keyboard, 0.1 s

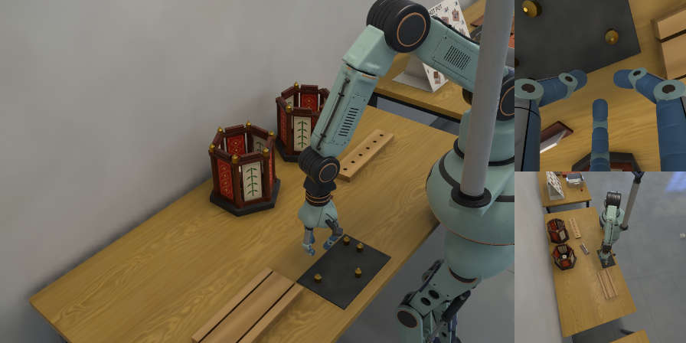R 110 972 1008, 0 100 0, -100 0 7, 32, tips 0 -24 146, 21 12 147, -21 12 147. Base. Camera 1069, -3 59 81, 100 4 0

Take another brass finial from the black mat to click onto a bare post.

> d1 f8 s9 q1 x1
